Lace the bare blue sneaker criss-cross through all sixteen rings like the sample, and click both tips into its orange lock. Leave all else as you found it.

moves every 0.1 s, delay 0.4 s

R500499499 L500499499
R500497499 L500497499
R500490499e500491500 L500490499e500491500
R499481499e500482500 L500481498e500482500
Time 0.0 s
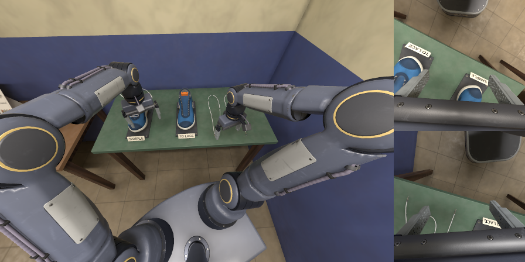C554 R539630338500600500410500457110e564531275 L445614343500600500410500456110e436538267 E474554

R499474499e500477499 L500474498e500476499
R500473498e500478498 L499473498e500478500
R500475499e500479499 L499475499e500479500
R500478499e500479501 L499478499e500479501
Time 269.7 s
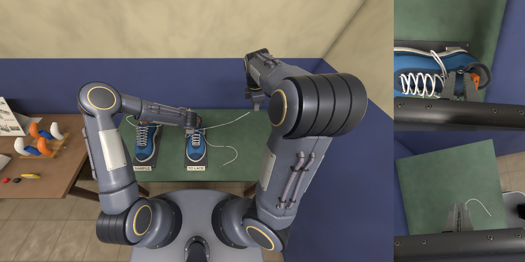C554 R578604358539592497490501401003e546533283 L494656370500586551501449586014e435559315 E500554

R531472494499501492500e502501502
R520482496500501496500
R507493498500500498500
hold
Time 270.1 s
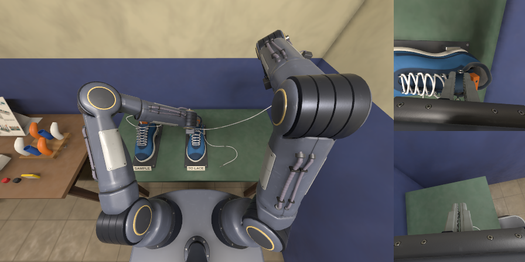C554 R596587355559580492487500401003e545533283 L494656370500586551501449586014e435559315 E500554

hold
hold
hold
hold
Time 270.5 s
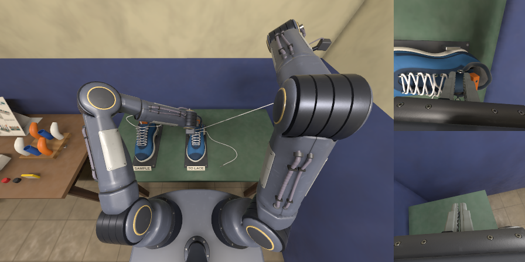C554 R603581354563577491486500401003e546533283 L494656370500586551501449586014e435559315 E500554

L504491485500500500506
L509484471e501488490
L516486459e506487491
L519495454e514491495
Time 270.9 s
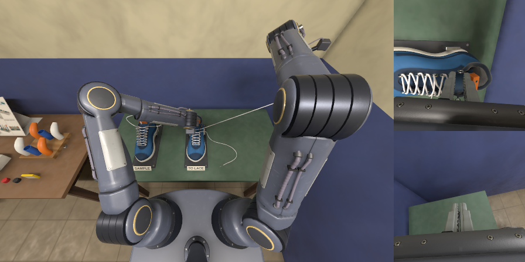C554 R603581354564577491486500401003e546533283 L494656370500586551501449586014e435559315 E500554

L524502451500499500500e522494500
L527506450499499500500
L529510455497497499500
L532515458494495498500
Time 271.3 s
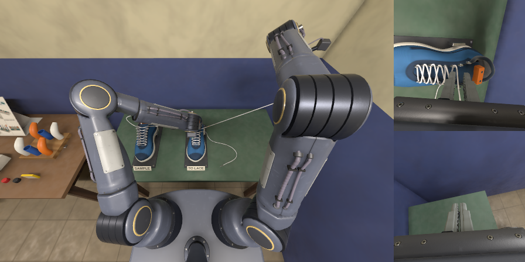C554 R603581354564577491486500401003e546533283 L499651355500586552501448586020e438554311 E500554

L535519466490492498500
L538523472487490497500
L541527479484487496500e533533520
L544531484481484495500e531541522
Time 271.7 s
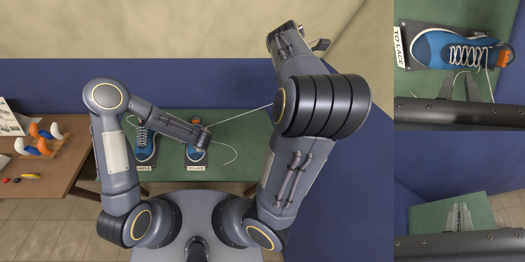C554 R603581354564577491486500401003e546533283 L509654338499587549497451587020e451555314 E500554

L542533490481483495500e527544520
L539534493482485495500
L533534494484487496500
L527534496487489496500
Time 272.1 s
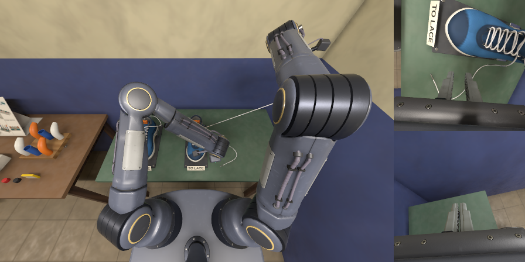C554 R603581354564577491486500401003e546533283 L526665328497595531481469593020e465568321 E500554

L516534497492493497500
L507531498
R499499498 L502520499499499499500
hold
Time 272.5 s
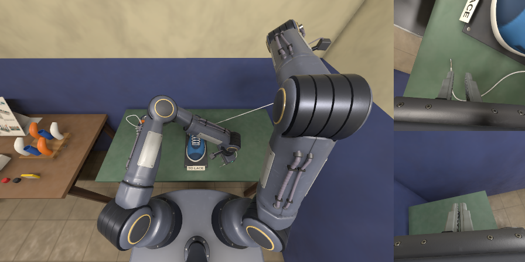C554 R603581354563577491486500401003e546533283 L541679325498600505460494591020e475585327 E500554

hold
hold
hold
L499510499e501509502
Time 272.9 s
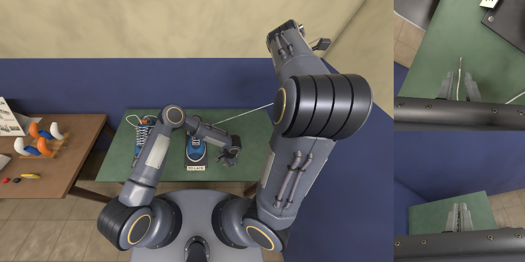C554 R603581354563577491486500401003e546533283 L545690324500600500455500589020e477591328 E500554

L499520500e502516503
L499520500
L500512499
L500505499
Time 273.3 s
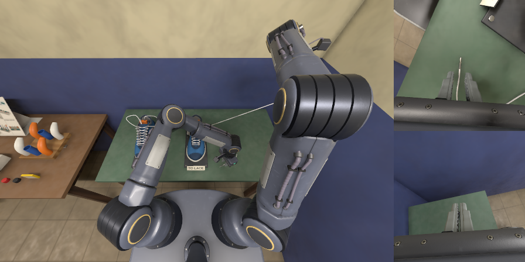C554 R603581354563577491486500401003e546533283 L544693324500600500455500589020e478592328 E500554

L499502499
hold
L499500499
L499499499500500500480
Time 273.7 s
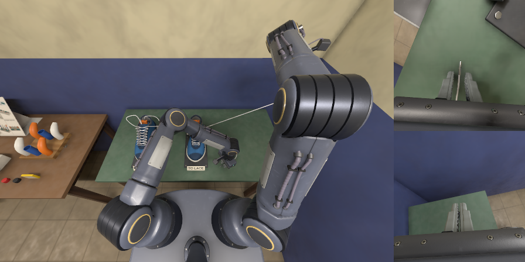C554 R603581354563577491486500401003e546533283 L545698325500600500455500589020e479596328 E500554

hold
hold
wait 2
L500500499
hold
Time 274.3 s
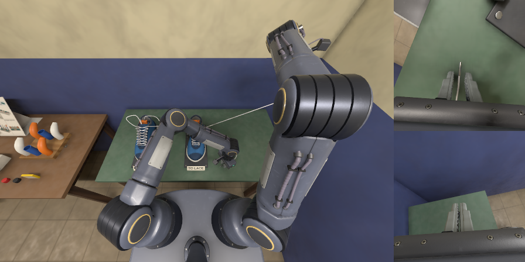C554 R603581354563577491486500401003e546533283 L544698325500600500455500589010e479597328 E500554

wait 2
L497479503501501500500
L494459508501502500500
L490448512501505499500e475470500
L486453513500510498500e470478502
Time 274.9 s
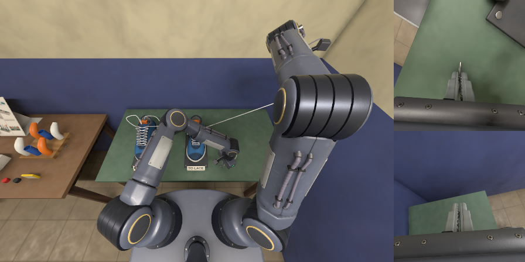C554 R603581354563577491486500401003e546533283 L545698325500600500455500589004e479597328 E500554

L482455517501515497500e463480502
L479459519502519496500
L476460520503523495500
L474462521503525495500
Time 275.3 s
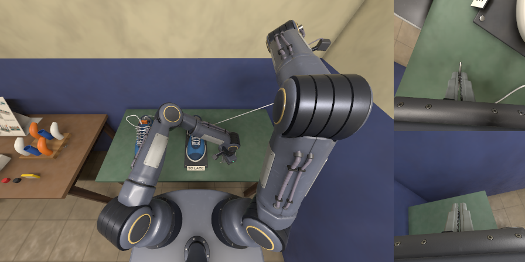C554 R603581354563577491486500401003e546533283 L542682328501600501460499592004e470586328 E500554

L472462522503526495500
L471463522502526495500
L472468522502522495500e459500496
L471474524501518494500
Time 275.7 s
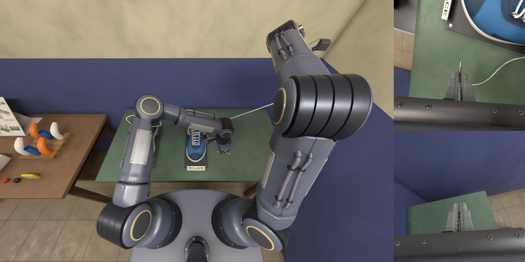C554 R603581354563577491486500401003e546533283 L533665336508600503488498599004e453578328 E500554

L469482528498513494500
L469492529496507494500
L470501530494501494500
L472509528494497494500
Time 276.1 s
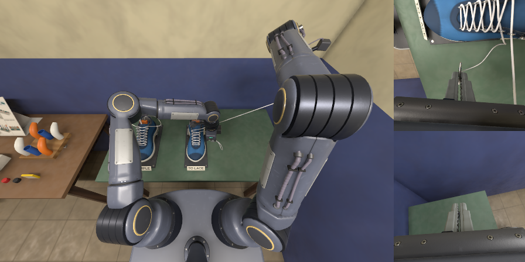C554 R603581354563577491486500401003e546533283 L522651346516599502522495597004e436577326 E500554

L477513522494495496500
L482515517496496497500
L490516509498498499500
L494516504499499499500e497514503
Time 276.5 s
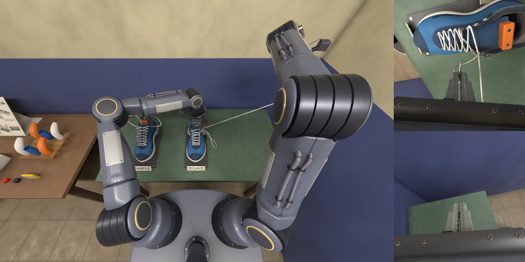C554 R603581354564577491486500401003e546533283 L509649359525597494529499596004e425583325 E500554

L498509500e498510502
hold
hold
hold
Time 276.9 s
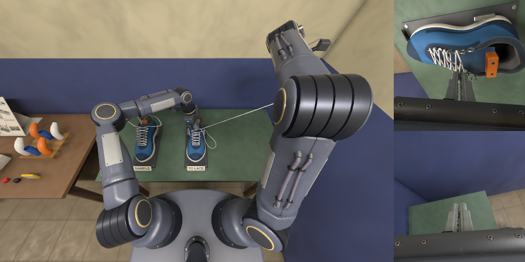C554 R603581354564577491486500401003e547533282 L503655365529595490524503597004e422589326 E500554

hold
hold
L498501500
L496502501
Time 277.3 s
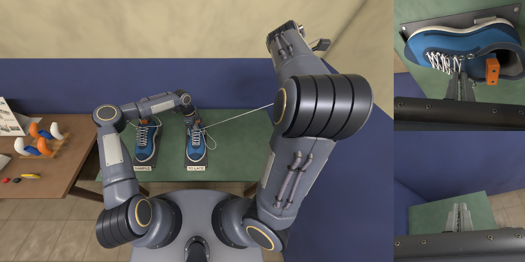C554 R603581354564577491486500401003e546533282 L502657365530595490524503597004e422590326 E500554

L495502501
L494501500500499501500
L493501500500498502500
L493502501500497503500
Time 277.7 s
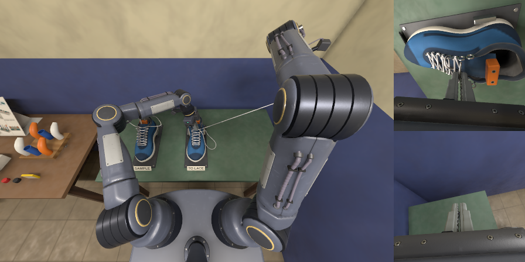C554 R603581354564577491486500401003e546533282 L501658366529595490524503597004e421590326 E500554

L493502501500497503500
L493502501499497504500
L495501500
hold
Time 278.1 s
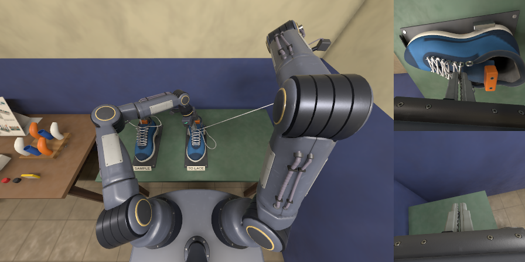C554 R603581354564577491486500401003e546533282 L499658366527596490521504598004e421590325 E500554

hold
hold
hold
hold
